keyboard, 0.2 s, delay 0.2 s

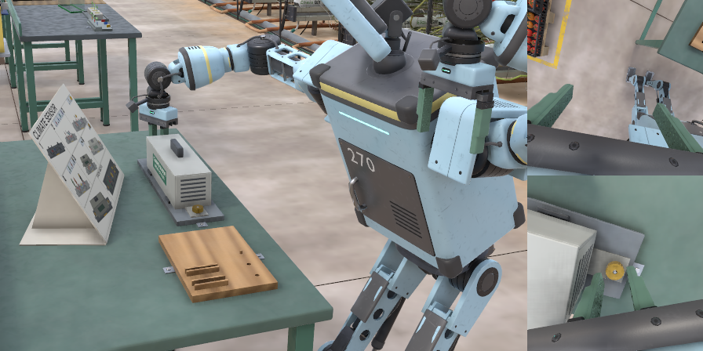R -278 697 1992, 0 100 0, -78 0 63, 32. L 310 352 1109, 0 100 0, -51 0 86, 110. Base. Camera 754, 1 36 93, 100 -4 0

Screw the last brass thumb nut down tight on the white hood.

R> d4 r38 w2
